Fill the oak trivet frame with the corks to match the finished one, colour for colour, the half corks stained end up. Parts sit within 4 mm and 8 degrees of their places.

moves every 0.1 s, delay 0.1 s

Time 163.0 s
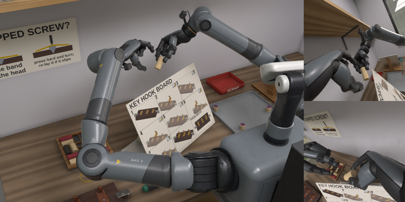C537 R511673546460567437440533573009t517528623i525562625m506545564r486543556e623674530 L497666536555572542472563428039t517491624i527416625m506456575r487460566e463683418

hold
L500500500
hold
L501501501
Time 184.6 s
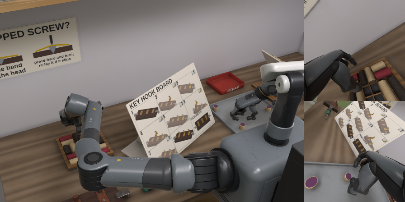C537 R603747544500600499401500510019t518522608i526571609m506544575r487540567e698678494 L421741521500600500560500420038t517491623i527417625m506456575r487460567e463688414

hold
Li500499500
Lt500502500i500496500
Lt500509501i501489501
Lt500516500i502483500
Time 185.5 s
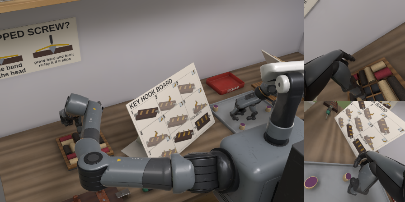C537 R603747544500600499401500510019t518522608i526571609m506544575r487540567e698678494 L421741521500600500560500420068t517511622i529396624m506456575r487460567e463688414

hold
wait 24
R501508499 L500498500t500488502i499510502
R502516498 L500497500t500484500i498516501
R502517498 L500496500t500484496i499514499
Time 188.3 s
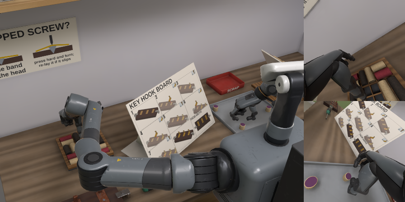C537 R603748544500600500401500510019t518522608i526571609m506544575r487540567e698679494 L421741521500600500560500420066t517509623i529397624m506456575r487460567e463688414

R502514499t500503500i500498500 L500496500t500488490i499510493
R501509500t500505500i500495500 L500496500t500488486i499511486
R500504500 L500496499t500489489i499511486
R500501500i500495500 L500496499t500489494i499510492
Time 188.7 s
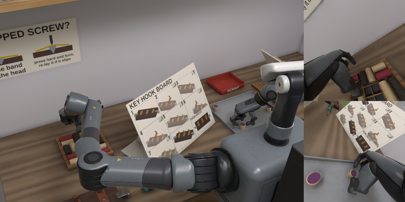C537 R603755544500600499401500510015t518525608i526568609m506544575r487540567e698683494 L421739521500600500560500420032t517487611i527420614m506456575r487460567e463687414

Ri500495500 L500496500t501500500i500499501
Rt500502500i500495500 L500497500t501496499i500504499m500500498r500500498
Rt500503500i500495500 L500497500t500499499i500502498m500499500r500501500
Rt500500499i500499499r500500499 L500497500i500505497r500501500
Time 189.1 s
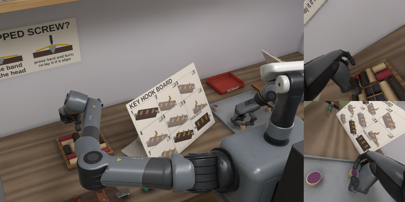C537 R603755544500600499401500510010t518527608i525563609m506544575r487540567e698683494 L421738520500600500560500420025t518482609i527424611m506456574r487460566e463687414

R500498500t500502498i500498498m500500498r500500498 L500496500i500502500m500500501r500500501
R500491500m500500497r500500497 L500496500i500501500
R498481498t500503499i500497499m500500497r500500497 L500496500t500497499i500503499m500501499r500499499
R490474491500496500500t500503500i499496499m500500497r500500497 L500497500t500501500i500501500m500501500r500499500
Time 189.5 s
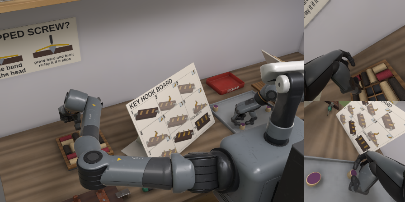C537 R603752544500600499401500510009t517528607i525562608m506544573r487540565e698679494 L421736521500600500560500420021t517480607i526429609m506456575r487460566e463686414

R479473483500492500500t501504499i500494498m500500497r500500497 L500497500t500498500i500502500m500500499
R468479476500488500500t501505498m500500497r500500497e492515514 L500497500t500500501i500499501m500500501r500500501
R461487470500486500500t501506498i500493497m500500497r500500497 L500497500e500497500
R458493467500485500500m500500497r500500497 L500497500
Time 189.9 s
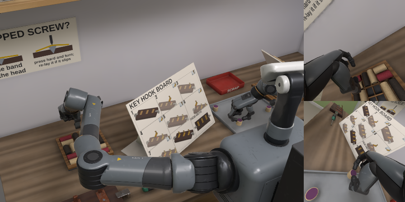C537 R593742535500600500400500497008t517528608i525562609m506544569r487540561e695684499 L421735521500600500560500420019t517478608i526430609m506457575r487459567e463686414

R457496466500485500500 L500496500
R456498466500485500500m500500497r500501498 L500497499
R456499466500485500500 L499496500
R457502466500486501500 L500496500
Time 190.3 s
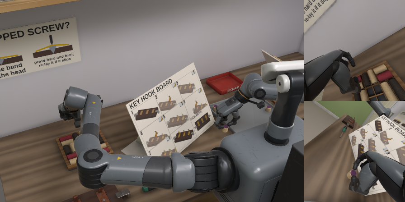C537 R577740522501600500403501477008t517528608i525561609m506544566r487541558e686696508 L421733520500600500560500420019t517478608i526429609m506457575r487459567e463685414

R457504466500486501500m500501499r500501499 L500496500
R457505466499485500500
R458507467499486500500
R462511470500487501500
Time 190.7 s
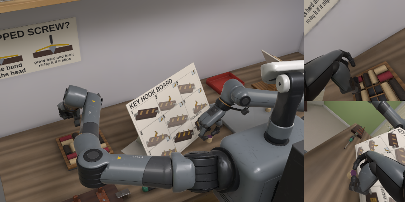C537 R556742505501600500412501453009t517528608i525561609m506545564r487542557e661710520 L421732520500600500560500420019t517478608i526429609m506457575r487459567e463684414

R469513475500489501500
R480514483500493501500
R489513490500497501500
R495508496500499501500
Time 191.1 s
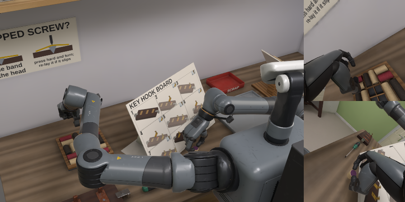C537 R545747496501600500419501442009t517528608i525561609m506545564r487542557e650714522 L421732520500600500560500420019t517478608i526429609m506457575r487459567e463684414

hold
hold
hold
hold
R500506500 L501490500
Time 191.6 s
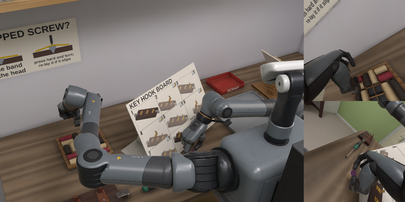C537 R543749495500600500419500441009t517528608i525561609m506545564r487542557e649715522 L421732520500600500560500420019t517478608i526429609m506457575r487459567e463684414

R500511500 L501480499
R501512500 L504468496500502500500
R501509500 L508460493500504500500
R500507500 L513455488500508500500
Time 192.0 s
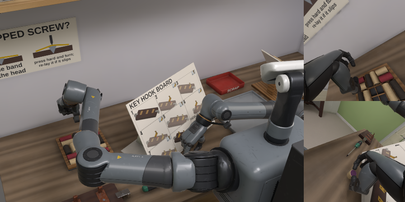C537 R543753496500600500419500441009t517528608i525561609m506545564r487542557e650717521 L422722520500600500558500419019t517478608i526429609m506457575r487459567e463680412

R500505500t501505498i500495498r500501500 L518455483499512500500
R500504499t500502499i500498499r500501500 L523459478499516500500
R500503499t500499500i500501500r500499500 L527463476500518500500
Rt500498500r500499500 L530470474500518500500
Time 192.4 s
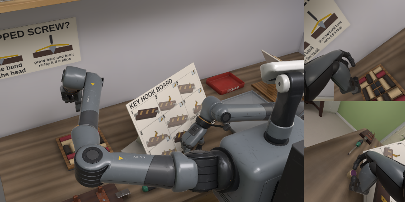C537 R543755496500600500419500441009t517528608i525562609m506545564r486543557e650717520 L429705513500600500544500410019t517479608i526429609m506457575r487459567e463674405

R501500500t500497500i500502500 L532475474499518499500
R501491500t500497500i500503500 L533481476499519499500
R502481501500499500500t500495500i500507500m500500502r500500502 L533484477500519499500
R511474504500496500500i500507500m500499505r500499505 L534488477500519499500
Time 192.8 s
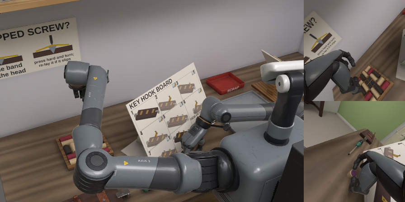C537 R543753495500600500419500441014t517524608i526565609m506545564r487542557e650716521 L444693501499600500515500401019t517479608i526429609m506457575r487459567e468663391

R524472508500492500500t500498500m500500506r500498506 L535490479499519499500
R537477513500488500500m500500506r500499506 L536493481499519499500
R546484516500485500500m500500506r500500505 L537495483499518499500
R551489518499483499500r500500503 L537498484500518499500e509493488
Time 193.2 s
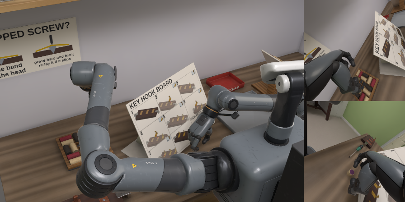C537 R555743500499600501428500431020t517521608i526571609m506544571r487540564e661708521 L460689493500600500487500401019t517479608i526429609m506457575r487459567e474656383

R552492518499483499500 L537500486500519499500e507496490
R552495518499484499500m500500501r500500501 L537501488500519499500
R553497518500484499500 L538504490499519500500
R553499519500484499500 L539506493499519500500
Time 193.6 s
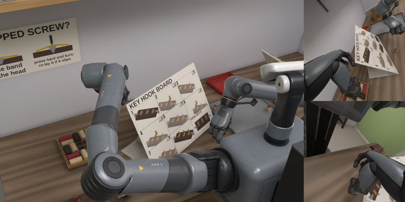C537 R578740507499600500447500415019t517522608i526571609m506544575r487540566e676701515 L476689487500600500461500408019t517479608i526429609m506457575r487459567e476654379

R552501519499484499500 L539507494500518499500
R553503518499484499500 L539509496500518499500
R552505517500484499500 L539511498500518499500
R546509516500485499500e517481486 L540514501500519500500
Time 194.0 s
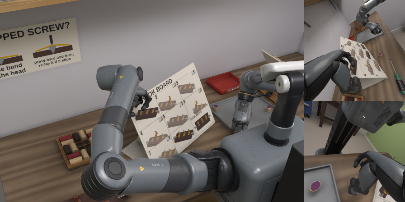C537 R600740515499600500468500405019t517522608i526571609m506544575r487540567e687693507 L493693485500600500437500422019t517479608i526429609m506457575r487459567e475655381

R539512514500487499500 L540516503500519500500
R527514510500491499500 L540518505499518499500
R516513506500496499500 L540520506500518499500
R507509503 L540524508500518500500
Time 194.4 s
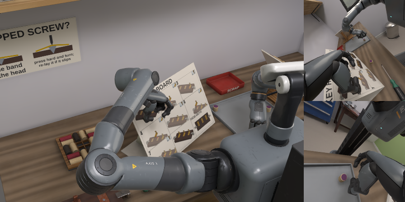C537 R614744520499600500483500401019t517522608i526571609m506544575r487540567e691689504 L508699486500600500420500440019t517479608i526429609m506457575r487459567e470659388

R502503501 L540527509500518500500
L539531511500518499500
L537534511501517499500
L534537511501516500500
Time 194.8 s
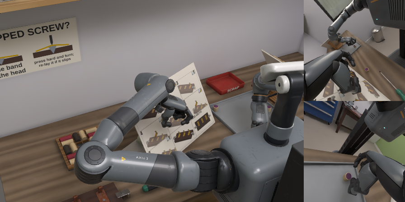C537 R616747521500600500484500401019t517522608i526571609m506544575r487540567e691689503 L528713491500600499405500468019t517479608i526429609m506457575r487459567e463673411

L531540510501514500500
L526544509501512500500
L521546507501509499500
L515543505e504520515
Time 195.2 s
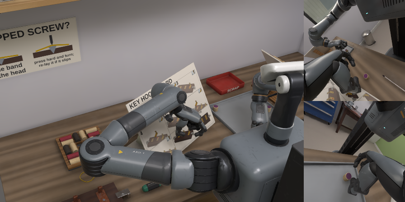C537 R616747521500600500484500401019t517522608i526571609m506544575r487540567e691689503 L539729495500600500401500486019t517479608i526429609m506457575r487459567e464683423

L509538503500501500500
L504529501
L501521500
L500511500
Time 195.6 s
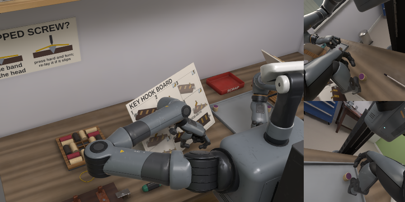C537 R616747521500600500484500401019t517522608i526571609m506544575r487540567e691689503 L544746497500600499401500490019t517479608i526429609m506457575r487459567e465692428

hold
hold
hold
R501508500 L500508501
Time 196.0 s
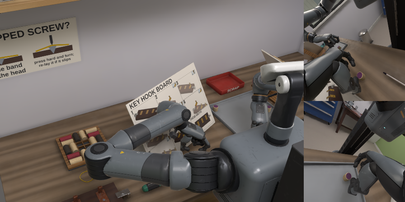C537 R616747521500600500484500401019t517522608i526571609m506544575r487540567e691689503 L544748497500600500401500490019t517479608i526429609m506457575r487459567e465692428

R501516501 L500517502
R500518501 L500519502
R500515501t501503500i500497500 L500515501t500497500i500503500
R500509500t500505500i499495500 L500510500t500495500i499505500
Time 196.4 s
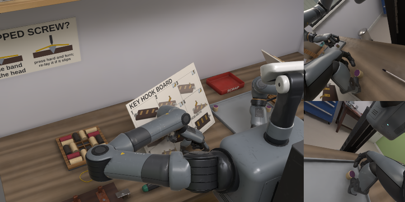C537 R616754522500600500484500401019t517522608i526570609m506544575r487540567e691693503 L544755498500600499401500490018t517478608i526430609m506457575r487459567e466696429

R500504499
Rt500503500i500495500 L500501500i499505500
Ri499495500 Lt500498500i499505500
Rt500502500i499495500 Lt500498500i500505500
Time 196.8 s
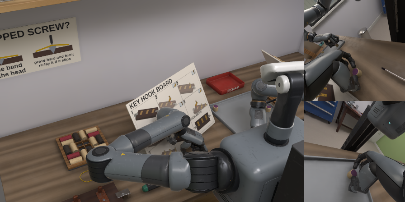C537 R616755521500600500484500401010t517527608i525563609m506544575r487540567e691693503 L544757498500600500401500490010t517473608i525437609m506457575r487459567e466697429

Rt500503500i499495500 Lt500497500i500505500
Rt500500499i500499499 Lt500500499i500502499m500500499
Rt501502498i500497498m500500498r500500498 L500499500t501498498i500503498m500500498r500500498
R500497500m500500497r500500497 L500491500m500500497r500500497
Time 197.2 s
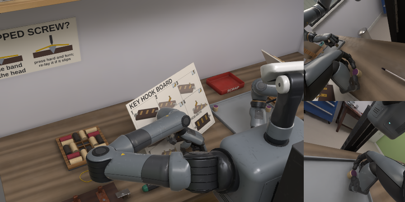C537 R616754521500600500484500401009t517527608i525561609m506544575r487540567e691693503 L544756497500600500401500490009t517473608i525439609m506457575r487459567e466697429

R500492500t501504499i500496499m500500497r500500497 L500481499t501495498i500504498m500500497r500500497
R500486500t501504499i500495498m500500497r500500497 L499468499i499505498m500500497r500500497
R499482500t500505498i499494497m500500497r500500497 L497458498t500495498i499506497m500500497r500500497
R494481498500502500500t500506498i499493497m500500497r500500497 L495452497500499500500t500494498i499507497m500500497r500500497e495475493
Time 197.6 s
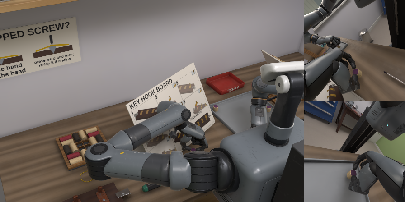C537 R616749521500600500484500401009t517528608i525562609m506544570r487540562e691691503 L544743497500600500401500490008t517472608i525438609m506457570r487459562e465691428

R489483496500504500500 L492449496500498500500e496473491
R483487494500505500500t501506498m500500497r500500497 L488449493500496500500m500500497r500500497e496473486
R480490493500506500500 L484450491499494500500e497474480
R479493492500507500500m500500497r500501498 L480452489499492500500m500500497r500499498e498474474
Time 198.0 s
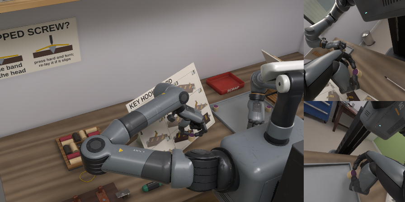C537 R609743519500600500477500403009t516528608i525561609m506544567r487540559e689691505 L539721494500600500401500484008t517472608i525439609m506456567r487459559e463679421

R478495492500508500500 L476454488499491500500e500473470
R479496492500508500500m500501498r500501499 L472457487499490500500
R478497493500507501500 L469460486499488500500m500499498r500499499
R478498493500507501500 L465463485500487500500
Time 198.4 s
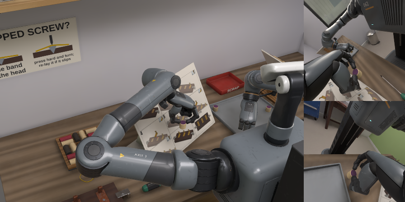C537 R600741516500600500466500406009t516528608i525561609m506545564r487542557e686694508 L527702489500600500405500468008t517472608i525439609m506456564r487458558e464668406

R478498492500507500500m500500499r500501499 L461466485500487500500
R479498492500507500500 L458470486499486500500
R478498492500506501500 L455474488499485500500
R478499492500506501500 L452479491499484500500
